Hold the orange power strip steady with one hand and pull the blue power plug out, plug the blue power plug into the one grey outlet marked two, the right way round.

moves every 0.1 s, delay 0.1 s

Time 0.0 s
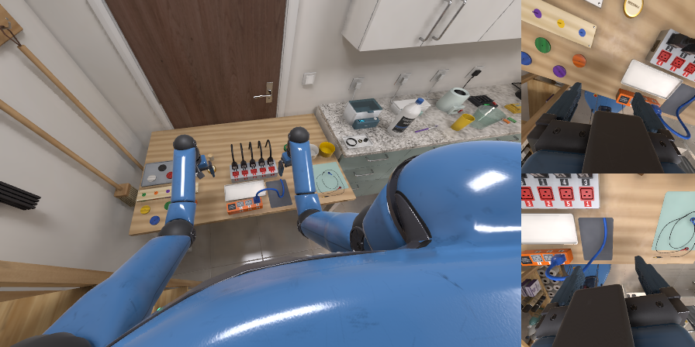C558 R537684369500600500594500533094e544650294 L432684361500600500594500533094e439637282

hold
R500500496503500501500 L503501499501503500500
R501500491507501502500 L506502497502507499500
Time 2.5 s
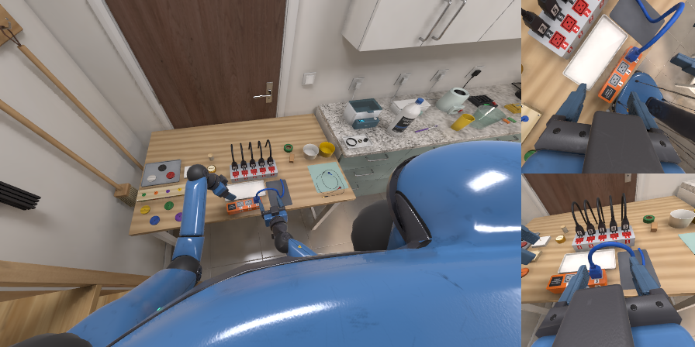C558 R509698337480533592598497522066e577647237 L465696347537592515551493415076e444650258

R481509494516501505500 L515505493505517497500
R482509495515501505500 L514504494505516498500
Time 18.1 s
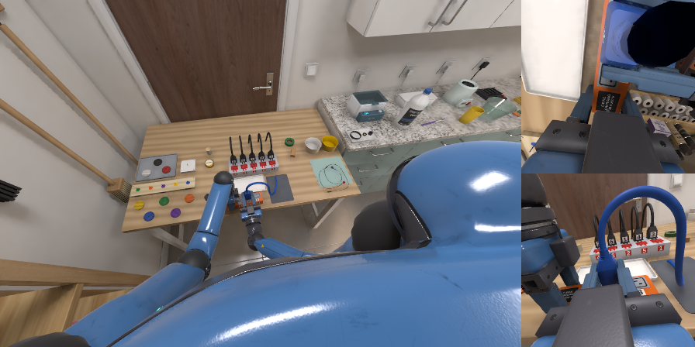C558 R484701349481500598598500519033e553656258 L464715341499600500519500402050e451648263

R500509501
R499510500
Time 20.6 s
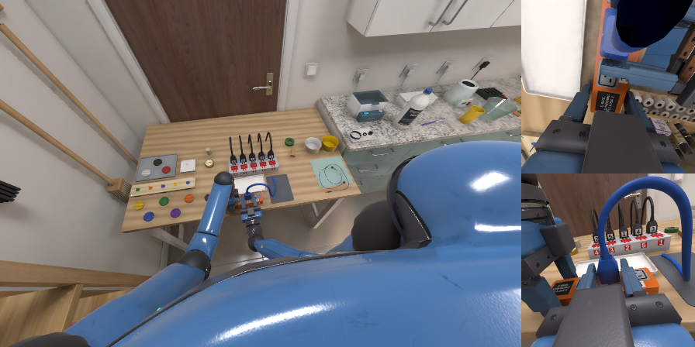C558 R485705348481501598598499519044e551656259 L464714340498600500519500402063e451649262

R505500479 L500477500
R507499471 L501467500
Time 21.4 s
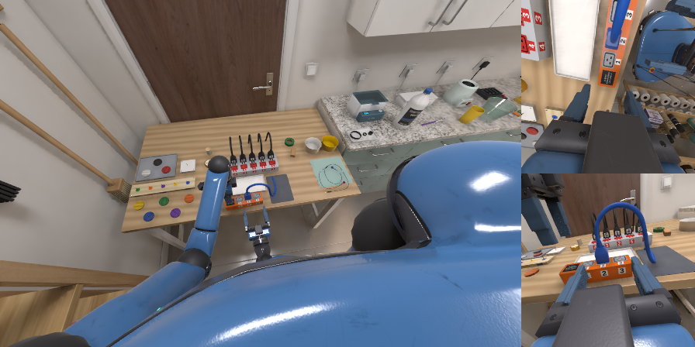C558 R495701326481501598598499519094e569653258 L464687340498600500519500402063e451648264

R502498499500500500500
R500499500
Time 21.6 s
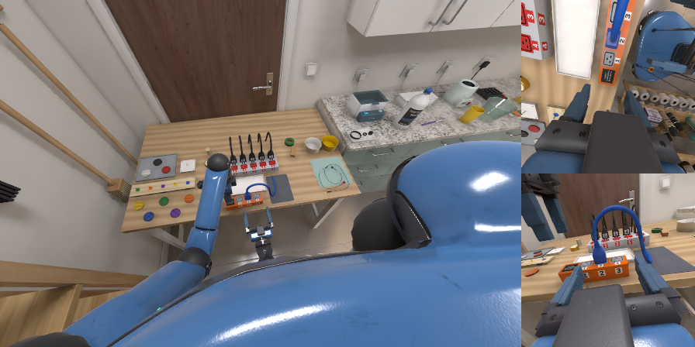C558 R495701327481501598598499519094e570653258 L464686340498600500519500402067e451648264

hold
hold
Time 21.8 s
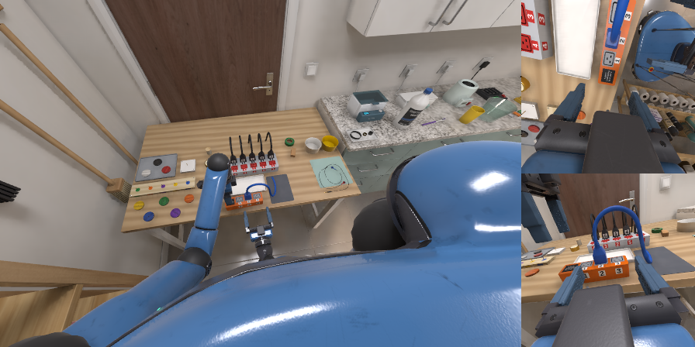C558 R496701327481501598598499519094e570653258 L464686340498600500519500402094e451648264

hold
hold
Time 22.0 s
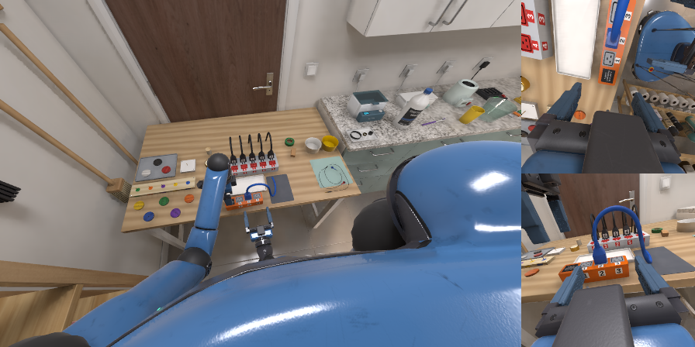C558 R496701327481501598598499519094e570653258 L464686340498600500519500402094e451648264

hold
hold
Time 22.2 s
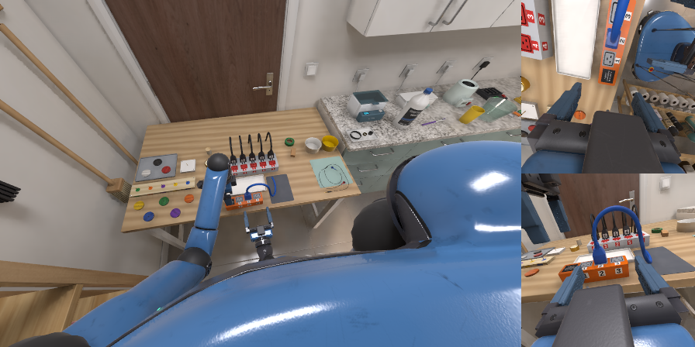C558 R496701327481501598598499519094e570653258 L464686340498600500519500402094e451648264

hold
hold
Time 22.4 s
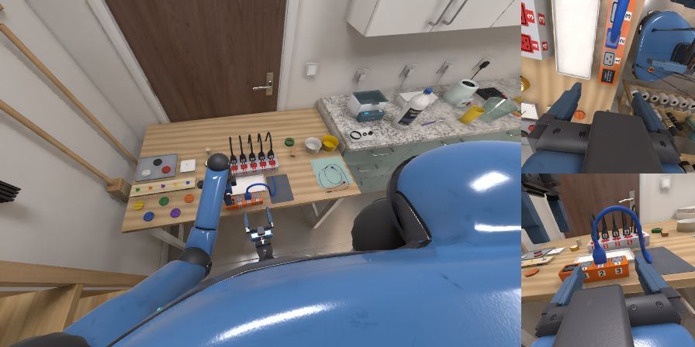C558 R496701327481501598598499519094e570653258 L464686340498600500519500402094e451648264

hold
hold
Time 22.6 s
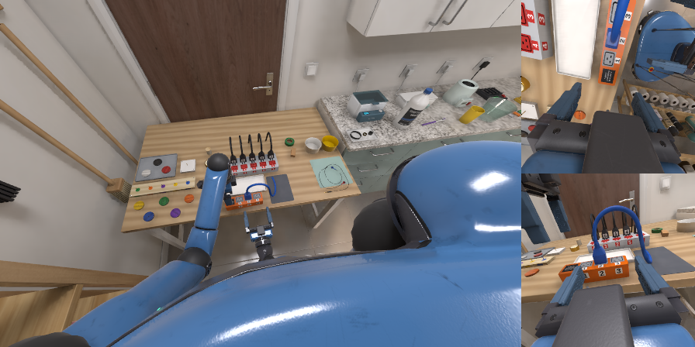C558 R496701327481501598598499519094e570653258 L464686340498600500519500402094e451648264

done
